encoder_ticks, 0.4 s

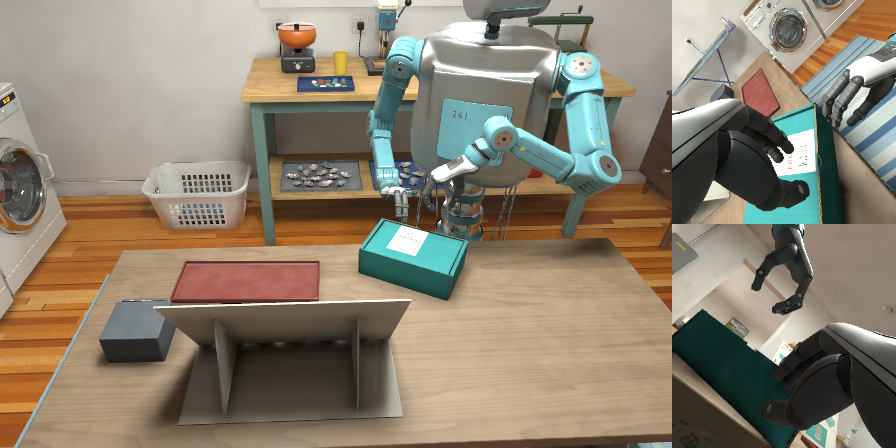R joints -19 20 -18 113 9 13 0, 411 -129 832, 77 34 -54, 49 21 84, 24, tips 15 27 125, 21 67 125, 4 67 125. L joints 62 19 -56 108 56 -79 5, 455 -19 946, 1 -1 -100, -42 91 -1, 34, tips 15 -22 124, 21 -72 125, 4 -72 125. Torso joints 289. Base. Camera 1506 112 1592, -76 -31 -57, -37 93 0
1836,2274,1846,3331,2153,2200,2045,24,15,27,125,21,67,125,4,67,125,2749,2265,1415,3274,2688,1144,2106,34,15,-22,124,21,-72,125,4,-72,125,289,0,0,2048

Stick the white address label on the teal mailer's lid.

1919,2308,1850,3281,2177,2186,2085,24,15,27,125,21,67,125,4,67,125,2693,2472,1516,3452,2809,1124,2081,35,15,-23,124,21,-72,126,4,-71,125,289,0,0,2048
